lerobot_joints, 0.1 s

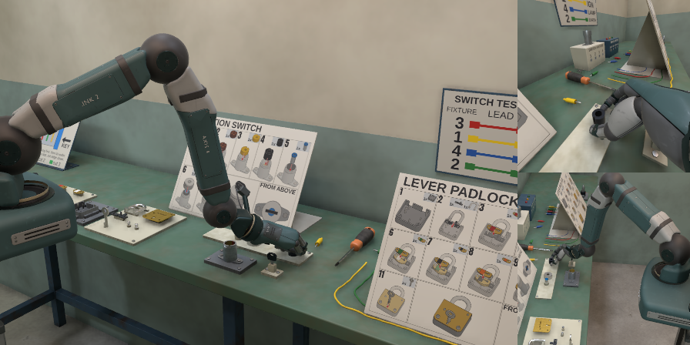R joints 26 57 112 -44 57, 612 -229 24, 64 25 -73, 37 -93 0, 19, tips 15 23 125, 15 71 125, 6 43 72. Torso joints 721. Camera -310 -1100 650, 65 69 -32, 73 -68 -1
{"j1.pos": 26.0, "j2.pos": 57.3, "j3.pos": 111.8, "j4.pos": -43.6, "j5.pos": 57.2, "grip.pos": 20, "thumb_x.pos": 14.9, "thumb_y.pos": 23.1, "thumb_z.pos": 124.7, "index_x.pos": 15.2, "index_y.pos": 71.4, "index_z.pos": 125.2, "middle_x.pos": 6.5, "middle_y.pos": 43.0, "middle_z.pos": 72.4, "t1.pos": 721.4}

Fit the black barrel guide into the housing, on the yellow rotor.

{"j1.pos": 25.6, "j2.pos": 53.4, "j3.pos": 107.2, "j4.pos": -24.9, "j5.pos": 38.7, "grip.pos": 20, "thumb_x.pos": 15.1, "thumb_y.pos": 22.8, "thumb_z.pos": 124.7, "index_x.pos": 15.2, "index_y.pos": 70.3, "index_z.pos": 124.5, "middle_x.pos": 6.5, "middle_y.pos": 43.1, "middle_z.pos": 74.5, "t1.pos": 721.5}
